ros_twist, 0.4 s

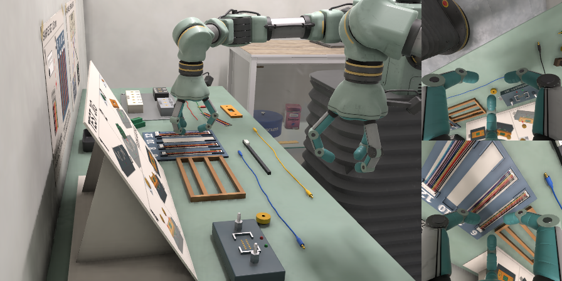R 579 -18 62, 2 -2 -100, -31 95 -3, 44, tips 0 -30 132, 26 15 132, -26 15 133. L 367 409 139, 0 0 -100, -6 100 0, 49, tips 0 32 133, 28 -16 133, -28 -17 134. Base. Camera 767 1077 446, -21 -92 -35, -98 21 3

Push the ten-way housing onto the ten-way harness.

right_twist: {linear: {x: -0.110, y: -0.197, z: 0.013}, angular: {x: 0.00, y: 0.01, z: 1.21}}
right_gripper: {position: 0.044}
right_thumb: {thumb_x: 0.000, thumb_y: 0.000, thumb_z: 0.000}
right_index: {index_x: 0.000, index_y: 0.000, index_z: 0.000}
right_middle: {middle_x: 0.000, middle_y: 0.000, middle_z: 0.000}
left_twist: {linear: {x: 0.000, y: 0.000, z: 0.000}, angular: {x: 0.00, y: 0.00, z: 0.00}}
left_gripper: {position: 0.049}
left_thumb: {thumb_x: 0.000, thumb_y: 0.000, thumb_z: 0.000}
left_index: {index_x: 0.000, index_y: 0.000, index_z: 0.000}
left_middle: {middle_x: 0.000, middle_y: 0.000, middle_z: 0.000}
cmd_vel: {linear: {x: 0.000, y: 0.000}, angular: {z: 0.000}}
